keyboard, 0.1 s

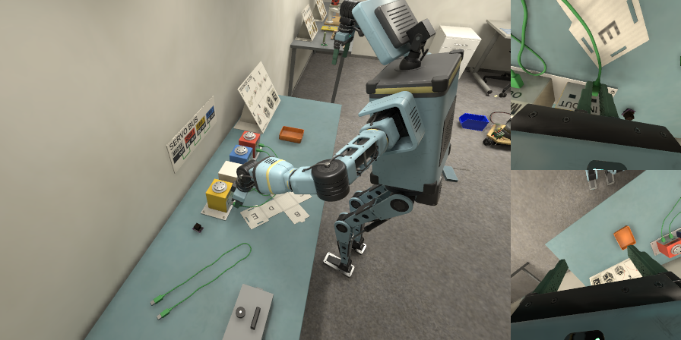R 413 476 1297, 0 100 0, -61 0 -79, 110. L -73 853 695, -24 97 8, -30 0 -95, 14. Base. Camera 914, 0 69 73, 100 0 0

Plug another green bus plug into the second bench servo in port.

L> a3 x14
